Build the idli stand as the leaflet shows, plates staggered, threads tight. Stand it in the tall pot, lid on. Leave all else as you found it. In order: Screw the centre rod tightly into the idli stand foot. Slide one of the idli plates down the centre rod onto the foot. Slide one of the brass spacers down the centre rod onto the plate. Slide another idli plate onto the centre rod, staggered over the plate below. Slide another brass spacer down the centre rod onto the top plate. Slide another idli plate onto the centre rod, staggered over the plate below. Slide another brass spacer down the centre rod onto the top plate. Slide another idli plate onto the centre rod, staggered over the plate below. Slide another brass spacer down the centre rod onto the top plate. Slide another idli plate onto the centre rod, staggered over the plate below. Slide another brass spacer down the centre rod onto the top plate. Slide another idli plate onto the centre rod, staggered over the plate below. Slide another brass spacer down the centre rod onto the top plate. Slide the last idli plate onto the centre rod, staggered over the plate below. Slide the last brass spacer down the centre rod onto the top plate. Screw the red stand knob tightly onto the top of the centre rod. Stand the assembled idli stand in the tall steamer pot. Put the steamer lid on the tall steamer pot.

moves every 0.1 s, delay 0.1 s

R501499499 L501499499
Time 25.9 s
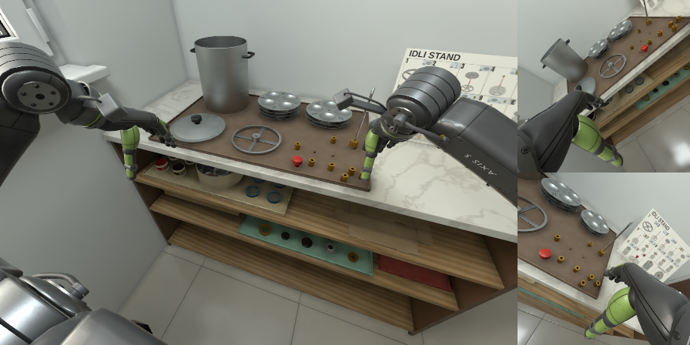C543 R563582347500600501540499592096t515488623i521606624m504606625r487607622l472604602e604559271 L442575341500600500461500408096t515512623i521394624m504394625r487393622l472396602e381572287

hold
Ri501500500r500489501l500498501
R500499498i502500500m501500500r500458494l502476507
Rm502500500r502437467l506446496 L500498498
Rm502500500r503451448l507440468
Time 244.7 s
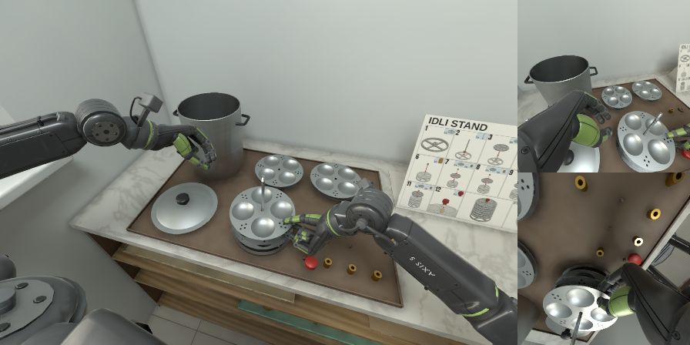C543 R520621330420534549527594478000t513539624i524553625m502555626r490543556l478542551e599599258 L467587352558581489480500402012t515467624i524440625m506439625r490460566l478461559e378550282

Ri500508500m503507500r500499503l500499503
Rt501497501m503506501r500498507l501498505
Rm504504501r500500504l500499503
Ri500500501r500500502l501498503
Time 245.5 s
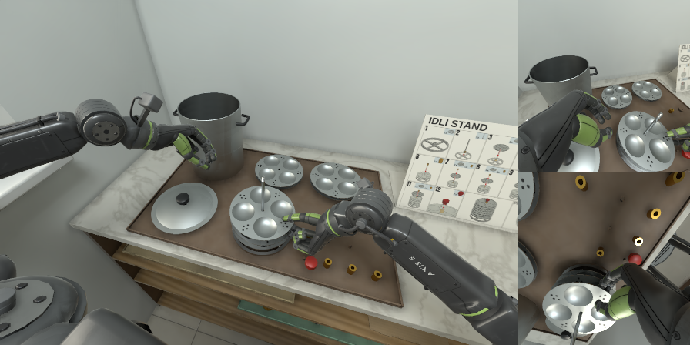C543 R520621330420534549527594478016t515532625i524562626m508565625r490541564l479539558e599599258 L467587353558581489480500402012t515467624i524440625m506439625r490460566l478461559e378550282

R502499498m500499501
R508498494r500499501
R514496490m500499500
R518492488m499499500
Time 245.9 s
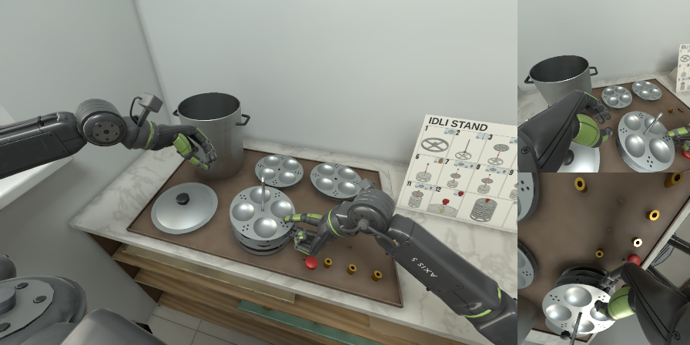C543 R521621330420534549527594478016t515532625i524561626m508564626r490541566l479539559e600598257 L467587352558581489480500402012t515467624i524440625m506439625r490460566l478461559e378550282

R518488489501498499500t500495500i500505500m498503500
R515489493505492495500
R512493498511486491500 L501499499
R508498502516479487500
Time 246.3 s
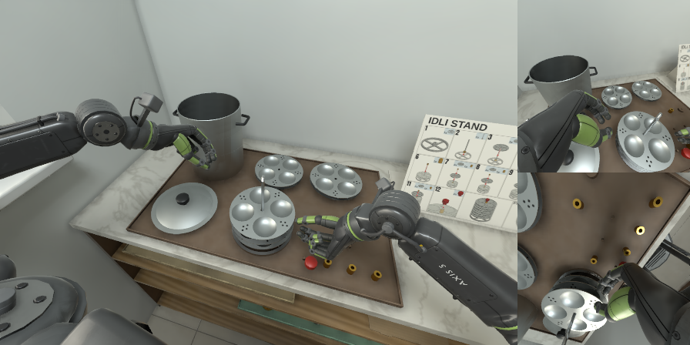C543 R528617326419536546531593483022t515529625i524565626m506566626r490540566l479539559e606596253 L467586353558581489480500402012t515467624i524440625m506439625r490460566l478461559e378550282

R506501505519473483500
R505503506521471481500
R504503506522471480500
R504503506522471480500
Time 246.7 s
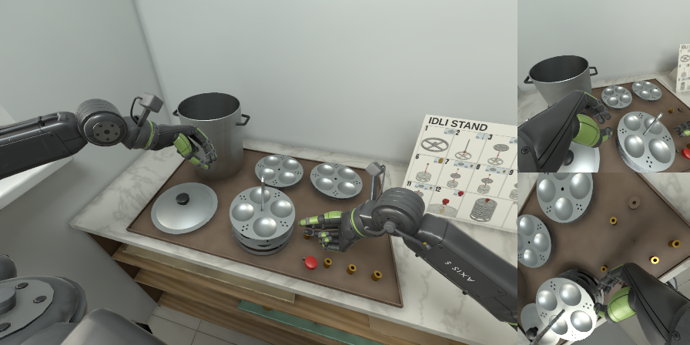C543 R531618327415546525552582524024t515527625i524566626m506567626r490540566l479539559e609591253 L467587353558581489480500402012t515467624i524440625m506439625r490460566l478461559e378550282

R504503506522471481500
R504504505521471481500
R503504505521471481500
R503503505521471481500
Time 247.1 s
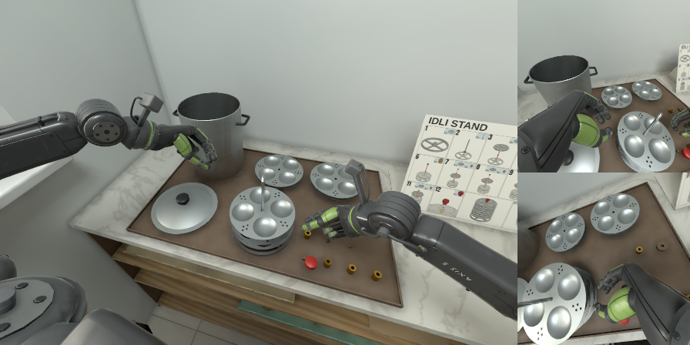C543 R533621329425566507551550570024t515527625i524566626m506567626r490540566l479539559e610587254 L467587353558581489480500402012t515467624i524440625m506439625r490460566l478461559e378550283

R502503504520473482500
R502504503518476484500
R502505502515480487500
R501509500511485491500
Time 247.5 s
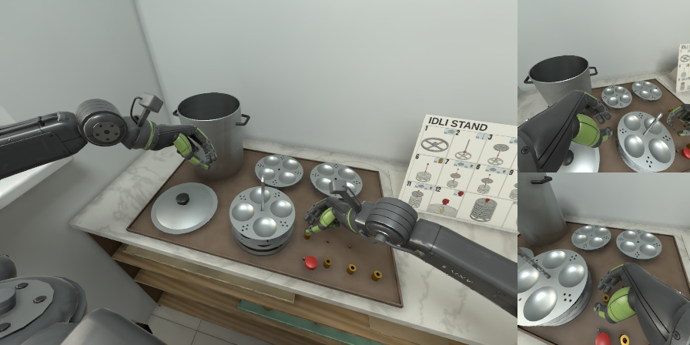C543 R534623332444583502525514596024t515527625i524566626m506567626r490540566l479539559e612584254 L467587353558581489480500402012t515467624i524440625m506439625r490460566l478461559e378550282

R501513499508490494500
R501514499504495497500
R500512499501499499500
R500506499
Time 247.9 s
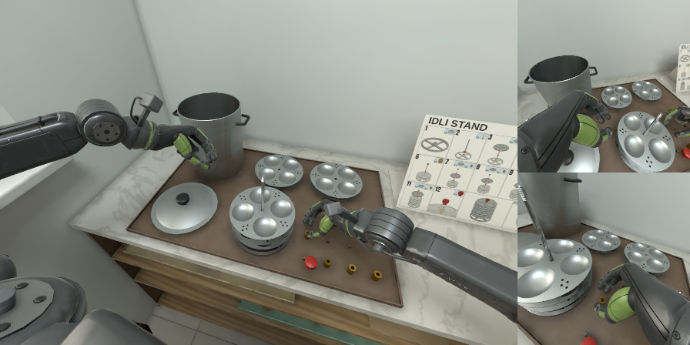C543 R535629332453588504509500600024t515527625i524566626m506567626r490540566l479539559e612585253 L467587353558581489480500402012t515467624i524440625m506439625r490460566l478461559e378550282

hold
hold
R502504500
R504510501
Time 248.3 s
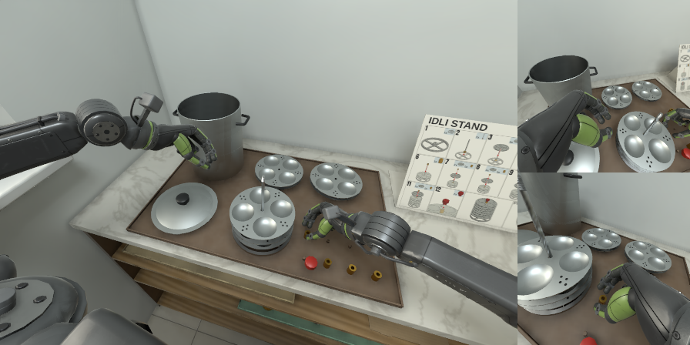C543 R535631332453588504509500600024t515527625i524566626m506567626r490540566l479539559e612586253 L467587353558581489480500402012t515467624i524440625m506439625r490460566l478461559e378550282

R504512501
R504511501t500507500i500494500m500494500
R502509500
R501508499t500506500i500493500m500494500
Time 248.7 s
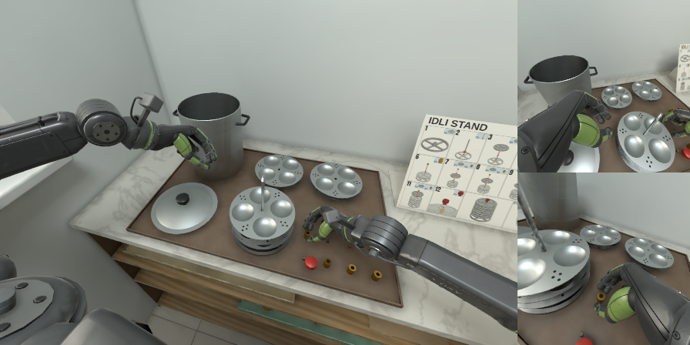C543 R537636333453588504509500600022t515529625i524565626m506565626r490540566l479539559e611588252 L467587353558581489480500402012t515467624i524440625m506439625r490460566l478461559e378550282

Rt500505499i500498499m500493499
R500501498t500505500m500499499
Rt500502500i499496499m500497499
Rt501506498i499493499m500495498r500500499
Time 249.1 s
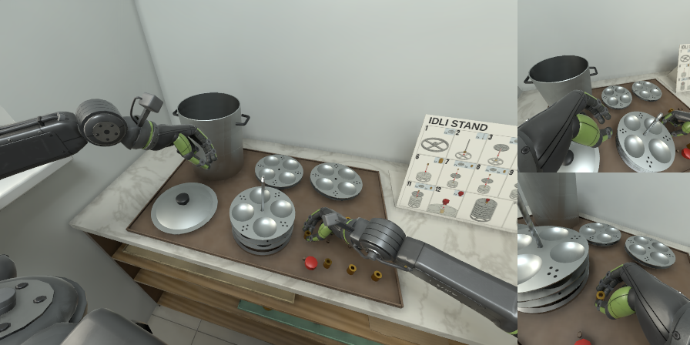C543 R537638334453588504509500600012t515534625i525562626m506560626r490540566l479539559e611589252 L467587352558581489480500402012t515467624i524440625m506439625r490460566l478461559e378550282

Rt501510496i498491498m500493497r500500497l500501498
Rt502511496i498491497m500492496l501500497
R500498498r500500497l501501497
R500490498r500500497l501501497
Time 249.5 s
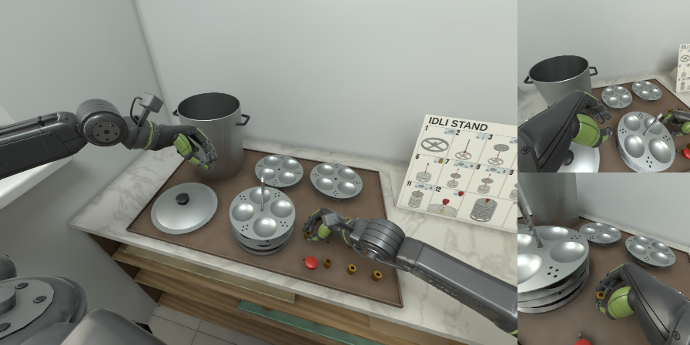C543 R537638334453588504509500600010t514535624i524560626m506560626r490540563l479539557e611589252 L467587352558581489480500402012t515467624i524440625m506439625r490460566l478461559e378550282

R500481498r500500497
R497472498500502499500r500500497l500500498
R494464500500505498500
R488452501499507497500i499493498m499494498r500501497l500500498
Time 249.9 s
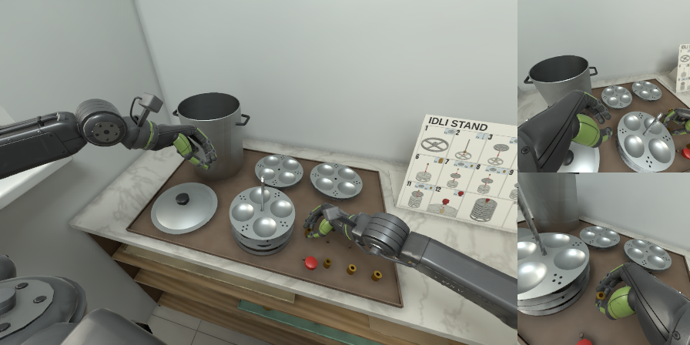C543 R536631333454589505511500599010t515534624i524560626m507559625r490540560l479540554e611586253 L467586352558581489480500402012t515467624i524440625m506439625r490460566l478461559e378550282

R484442501499510496500 L500499499
R482437501499511496500
R482437501499511496500r499501499l500501499
R483442500499509496500
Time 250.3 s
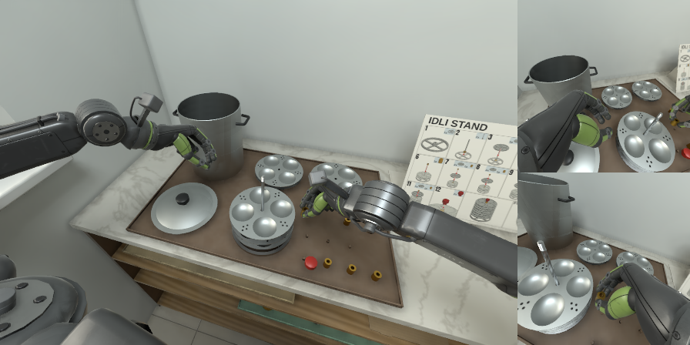C543 R530608335459591510525500597009t515535624i525559626m506559626r491541557l479540552e607576264 L467587352558581489480500402012t515467624i524440625m506439625r490460566l478461559e378550282

R486449500499508496500
R489458500499507497500r500501499l500501499
R490467500499506498500
R489478501499505498500
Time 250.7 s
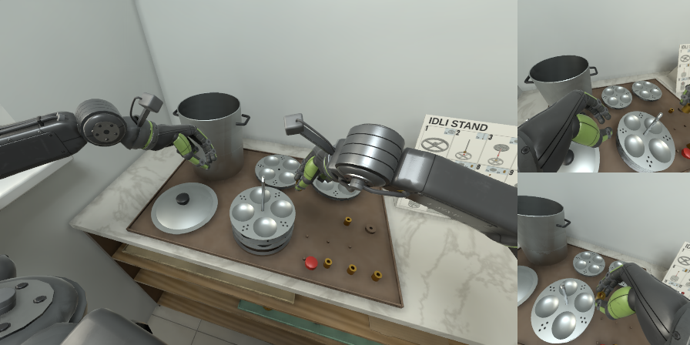C543 R523585335466593514537500593009t515535624i525559626m506559626r490542556l478541551e599561275 L467587352558581489480500402012t515467624i524440625m506439625r490460566l478461559e378550282

R485486502500504498500
R479495504
R475501505500501500500
R479502504
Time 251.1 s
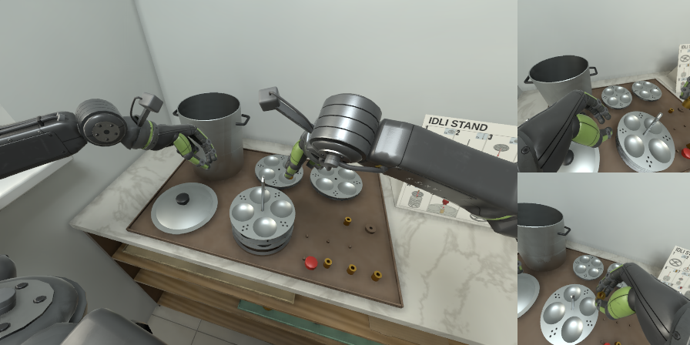C543 R516579337469594515543500590009t515535624i525559626m506559626r490542556l478542551e590555280 L467586352558581489480500402012t515467624i524440625m506439625r490460566l478461559e378550282

R486501503
hold
hold
R501498498t500511496i498494498r500501500
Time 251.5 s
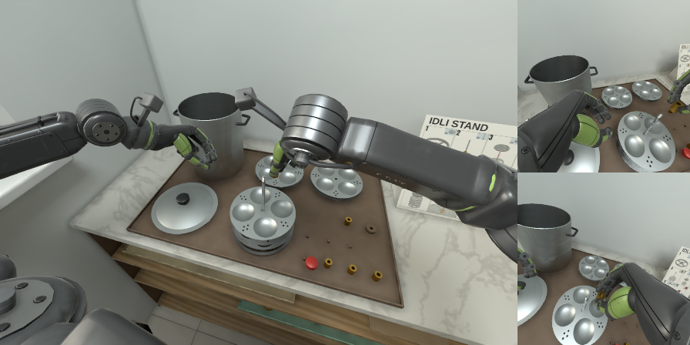C543 R510580339469594514543500590009t515535624i525559626m506559626r490542556l478542551e584555283 L467587352558581489480500402012t515467624i524440625m506439625r490460566l478461559e378550282

hold
hold
R500499499
hold
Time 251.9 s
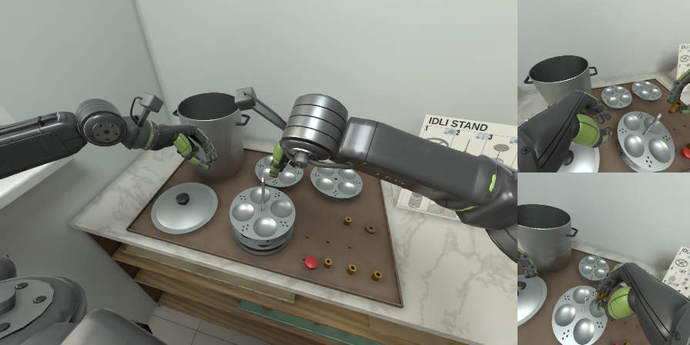C543 R509580339469594515543500590009t515535624i524559626m506559626r490543556l478542551e584555283 L467586352558581489480500402012t515467624i524440625m506439625r490460566l478461559e378550282

hold
R492502501501500499500
R484504503502500499500
R484505503502500499500
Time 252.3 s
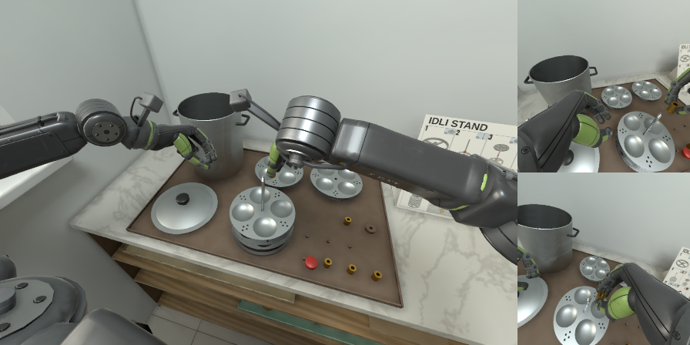C543 R507581340469594515543499590009t515535624i524559626m506559626r490543556l478542551e582555284 L467586352558581489480500402012t515467624i524440625m506439625r490460566l478461559e378550282

R490505502
R496505500
R500505499
R502504498
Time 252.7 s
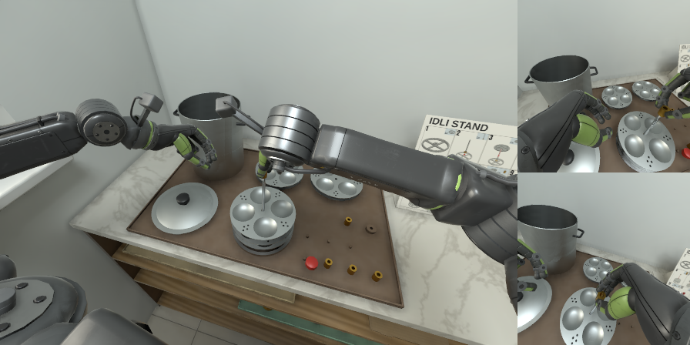C543 R503583341470594517543497590009t515535624i524559626m506559626r490543556l478542551e578555285 L468587352558581489480500402012t515467624i524440625m506439625r490460566l478461559e378550282

hold
hold
R501501499
R501499500
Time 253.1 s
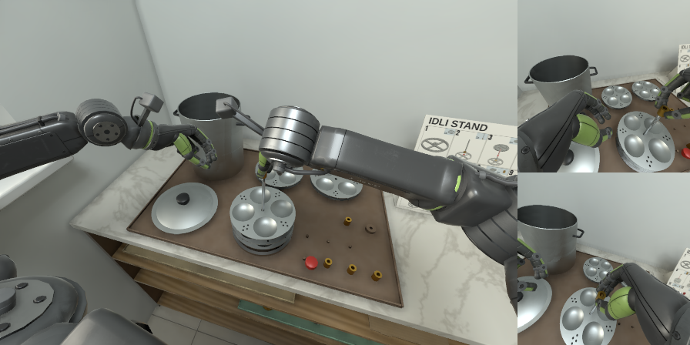C543 R503583341470594517543497590009t515535624i524559626m506559625r490543556l478542551e578555286 L468587352558581489480500402012t515467624i524440625m506439625r490460566l478461559e378550283

R502499501
Re497503501
R500499499
hold
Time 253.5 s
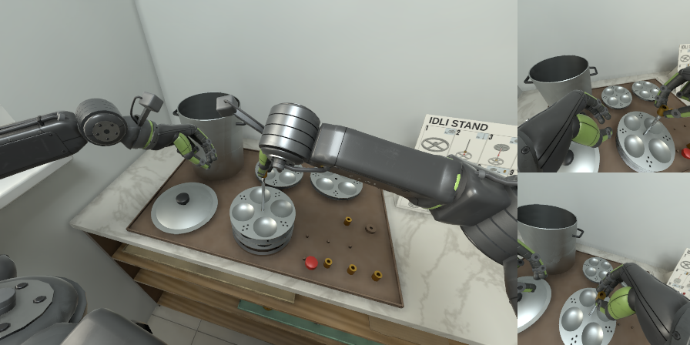C543 R503583342470594517543498590009t515535624i524559626m506559626r490543556l478542551e578555285 L467586352558581489480500402012t515467624i524440625m506439625r490460566l478461559e378550282

R499499498
R499500497e500494500
R500500497e500491500
R501500496e502491499 Le500502501
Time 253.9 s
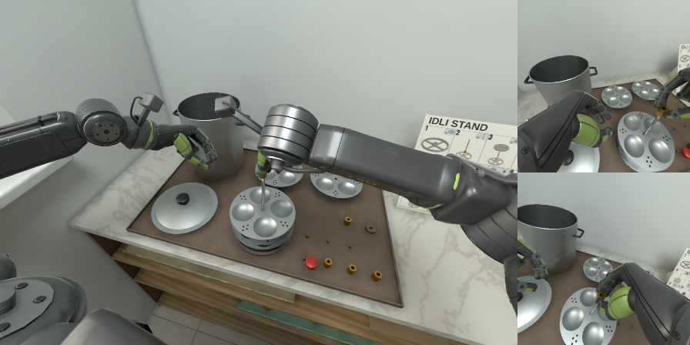C543 R503584341470594517543498590009t515535624i524559626m506559626r490543556l478542551e578555286 L467587352558581489480500402012t515467624i524440625m506439625r490460566l478461559e378550282

R502500497
R503499498
Rt500510497
R502499500
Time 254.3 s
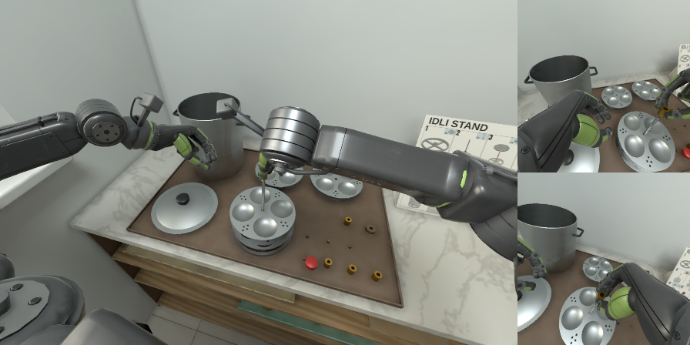C543 R503584341470594517543498590009t514535624i524559626m506559626r490543556l478542551e579553285 L467587352558581489480500402012t515467624i524440625m506439625r490460566l478461559e378550282

hold
R501499500
R500499499
R499500498
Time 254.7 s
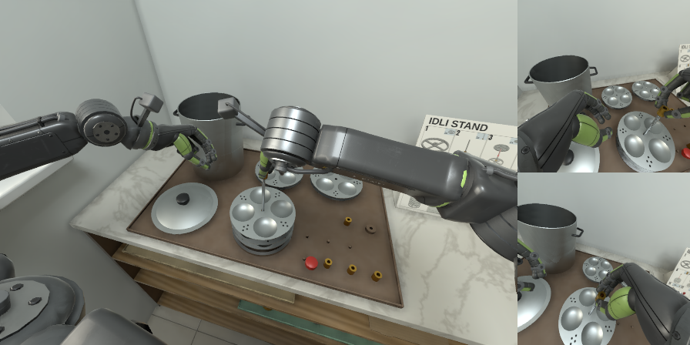C543 R504584341470594517543498590009t514535624i524559626m506559626r490543556l478542551e579553285 L467587352558581489480500402012t515467624i524440625m506439625r490460566l478461559e378550282

hold
R500501498
hold
hold
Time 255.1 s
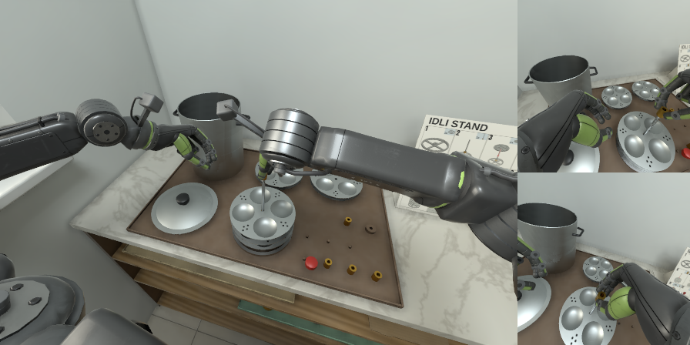C543 R503585341470594517543498590009t514535624i524559626m506559626r490543556l478542551e579553285 L467587352558581489480500402012t515467624i524440625m506439625r490460566l478461559e378550282

hold
R501505499
R501513499
R500527498
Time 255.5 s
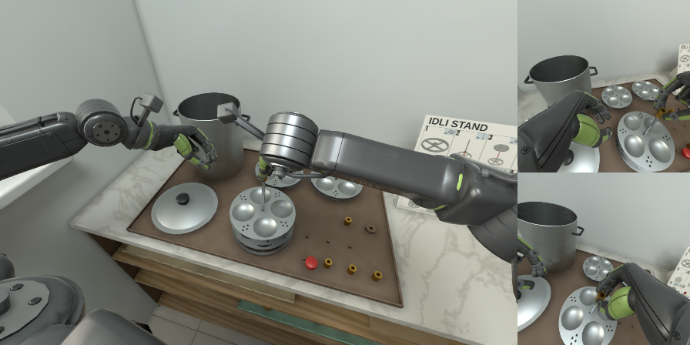C543 R503587341470594517543498590009t514535624i524559626m506559626r490543556l478542551e579554285 L467587352558581489480500402012t515467624i524440625m506439625r490460566l478461559e378550282

R501539498
R501544499
R501543499
R501536499
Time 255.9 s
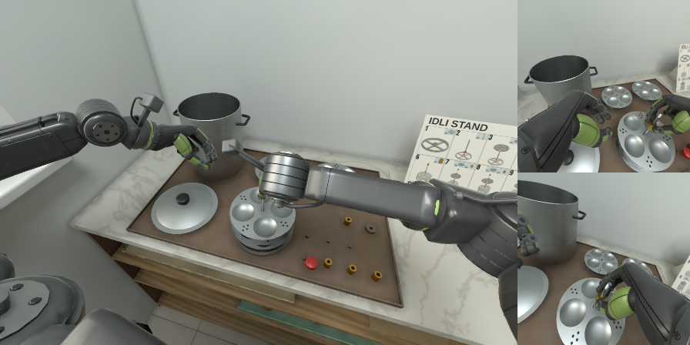C543 R503604341470594516543498590009t514535624i524559625m506559626r490543556l478542551e580562285 L467587352558581489480500402012t515467624i524440625m506439625r490460566l478461559e378551282

R501526499
R500516498
R500509498t500508498i500496499m500495498
R500504499t500503499i500499499m500498499
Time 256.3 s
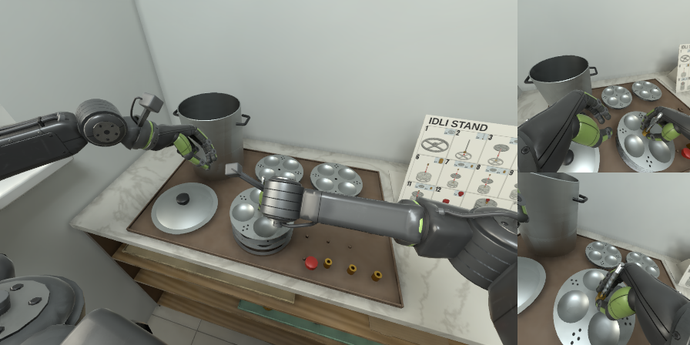C543 R503615341470594517543498590009t514535624i524559625m506559626r490543556l478542551e579568284 L467587352558581489480500402012t515467624i524440625m506439625r490460566l478461559e378550282

Rt500499500i500501500m500501500
Rt500497500i499503500m500503500
Rt500495500i500505500m500505500
R501498499t501493500i500508500m500508500r500498503l500498504
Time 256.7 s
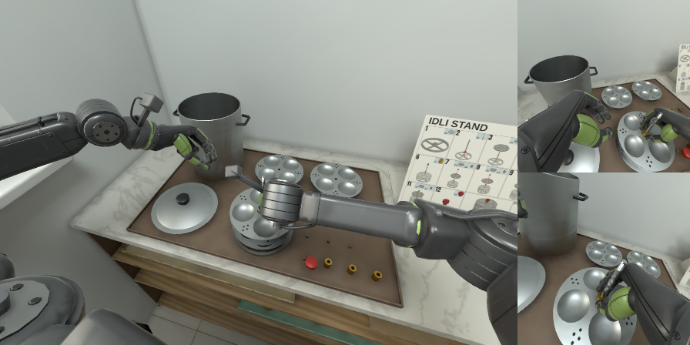C543 R503616341470594517543498590014t514532624i524561625m506561626r490543556l478542551e579569284 L467587352558581489480500402012t515467624i524440625m506439625r490460566l478461559e378550282

Rt501496500i500505500m500505500r500497504l500499503
Rr500500505l501498506
Rr500499503l501500503
Rm501500500r500500502l500500503
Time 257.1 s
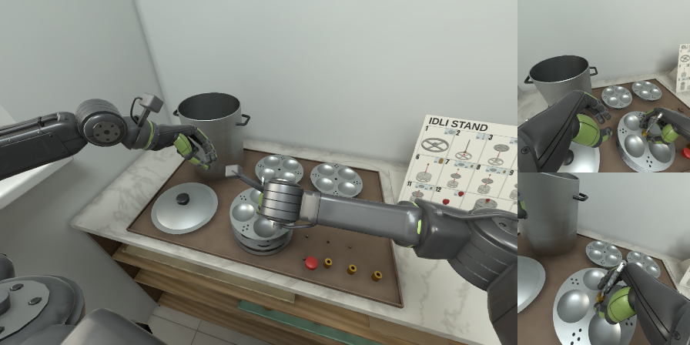C543 R503616341470594517543498590025t515527624i524567625m506567626r490541561l478540556e579569284 L467587352558581489480500402012t515467624i524440625m506439625r490460566l478461559e378550282

Rr500500502l500500502
Rr500500502
Rr500500502
R502498498r500500502l500500501 L502500498
R507494495r500500502 L509504495
R515489492t500503501i500497500m500497500l501499501e513499495 L519509490
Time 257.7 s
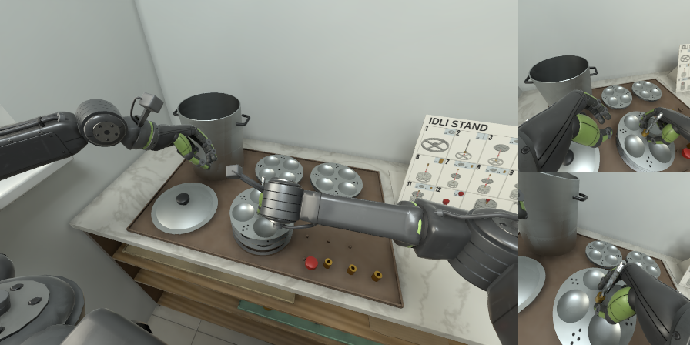C543 R504615341470594517543498590025t515527624i524567625m507567626r490541564l478540558e580569284 L468587352558581489480500402012t515467624i524440625m506439625r490460566l478461559e378551282

R523487493500504503500t501503500i500498500m500497499 L529515486
R530490495499509506500i500498500m500497500 L535519484
R539494499497515512500i500499500 L533518485
R548498502495522517500 L526514487
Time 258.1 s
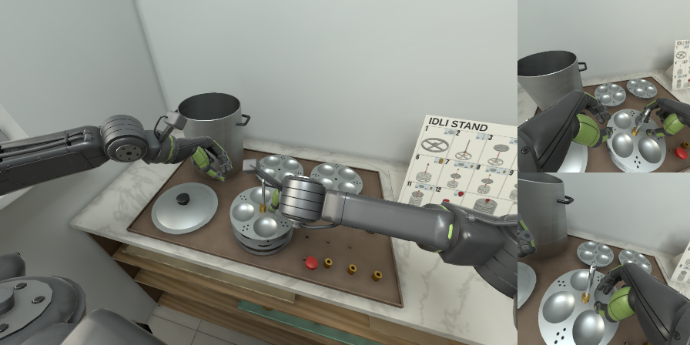C543 R513611339467593518549500587020t515530624i524565625m507564625r490541566l479539560e588569280 L479594348558581488480500402012t515467624i524440625m506439625r490460566l478461559e381555289

R555500503495527520500 L518509490
R559501504495529522500 L512505493
R562501504494530523500 L506502496
R562501504494530523500
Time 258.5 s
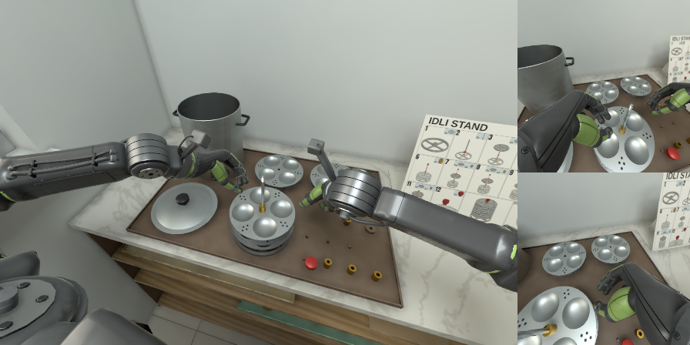C543 R535611341449582528574525562019t515530624i524564625m507564626r490541566l479539560e603574268 L487599344558581488480500402012t515467624i524440625m506439625r490460566l478461559e384560295

R561501504494530522500
R561501504494530522500 L500499499
R561501504494530522500
R560500504495530522500
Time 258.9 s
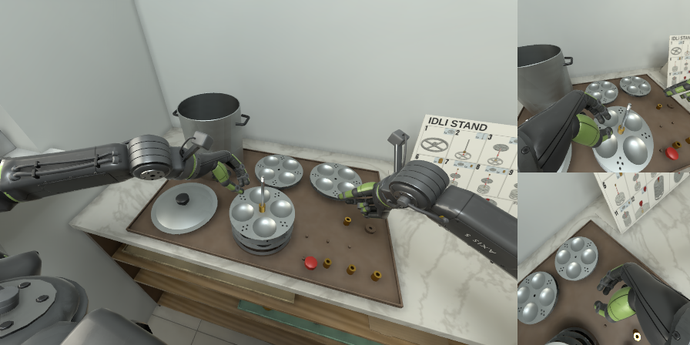C543 R562611344441565547580557521019t515530624i524564625m507564626r490541566l479539560e614578255 L488599344558581488480500402012t515467624i524440625m506439625r490460566l478461559e384560295

R557500504495529522500
R554500504495527521500
R548500503495524518500
R543500502496522516500
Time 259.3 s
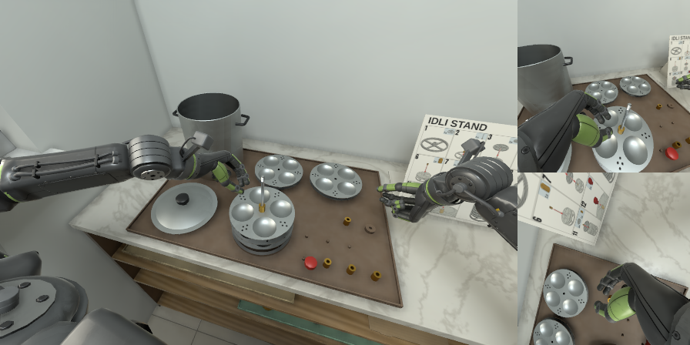C543 R588611347447550568557581485019t515530624i524564625m507564626r490541566l479539560e618580247 L488599344558581488480500402012t515467624i524440625m506439625r490460566l478461559e384560296

R536500502497519514500
R531499502497516512500
R525499502497513510500
R519499501498511507500
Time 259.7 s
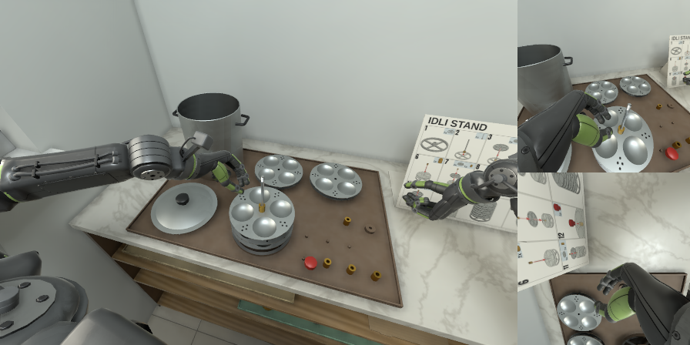C543 R605611349458544580530589467019t515530624i524564625m507564626r490541566l479539560e619580245 L488599344558581488480500402012t515467624i524440625m506439625r490460566l478461559e384560296

R513499500499508505500
R509499500499505503500
hold
hold
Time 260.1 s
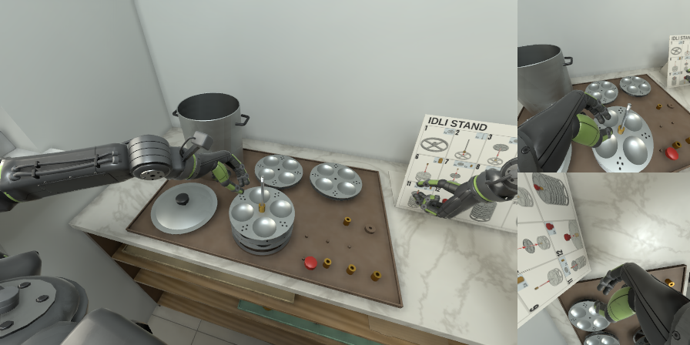C543 R612611350465542583517591461019t515530624i524564625m507564626r490541566l479539560e619579245 L488599344558581488480500402012t515467624i524440625m506439625r490460566l478461559e384560295

R500499499500500500500
hold
B500499501
B500495510
B501487527
